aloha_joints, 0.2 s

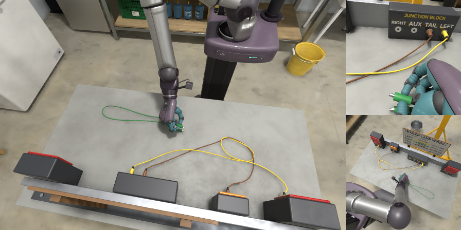R joints 75 65 27 120 -60 -24 23, 411 -163 43, 18 46 -87, 94 -34 1, 1, tips 17 34 106, 19 57 108, 6 43 65, -10 41 58, -21 41 53. Torso joints 829. Base. Camera 753 -103 772, -47 -12 -87, -19 98 -3
[1.315, 1.130, 0.475, 2.092, -1.040, -0.424, 0.410, 0.01, 0.017, 0.034, 0.106, 0.019, 0.057, 0.108, 0.006, 0.043, 0.065, -0.010, 0.041, 0.058, -0.021, 0.041, 0.053, 0.829, 0.000, 0.000, 0.000]

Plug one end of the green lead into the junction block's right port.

[1.062, 1.111, 0.404, 2.114, -0.427, -0.680, 0.315, 0.01, 0.018, 0.039, 0.103, 0.020, 0.051, 0.105, 0.006, 0.044, 0.064, -0.011, 0.042, 0.057, -0.021, 0.042, 0.052, 0.829, 0.000, 0.000, 0.000]
